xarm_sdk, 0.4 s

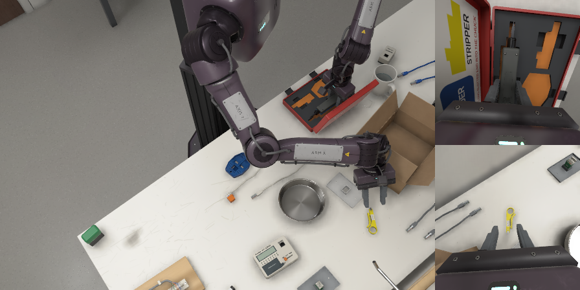R 608 -215 822, 34 -40 -85, -80 -60 -4, 40. L 356 111 783, 0 2 -100, -90 43 0, 33. Base. Camera 514 -810 2151, -29 37 -88, 87 48 -9
right.set_servo_cartesian([608.2, -215.3, 822.2, -177.1, -31.6, -54.7])
right.set_gripper_position(308)
left.set_servo_cartesian([355.6, 111.1, 782.8, 179.8, 0.9, -115.6])
left.set_gripper_position(253)
base.move(0.0, 0.0, 0.0)

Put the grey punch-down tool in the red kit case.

right.set_servo_cartesian([612.0, -215.3, 813.1, -180.1, -32.1, -57.4])
left.set_servo_cartesian([355.6, 111.0, 783.3, 179.8, 0.8, -115.6])
left.set_gripper_position(6)
base.move(-0.1, -0.1, 0.0)
